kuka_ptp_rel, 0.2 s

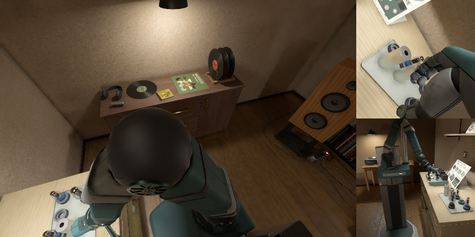R joints -70 19 140 -18 -24, 204 404 1026, 26 0 -97, 1 100 0, 50, tips 15 14 124, 21 79 125, 4 79 125. Torso joints 755. Base. Camera 12 142 1704, 61 -26 -75, -39 -92 0

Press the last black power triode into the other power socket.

PTP_REL {A1 -0.05, A2 -0.08, A3 0.09, A4 -0.04, A5 0.02}
GRIP(49.5)
SET_base({forward 58.6, left 0.4, turn_left 0.88})
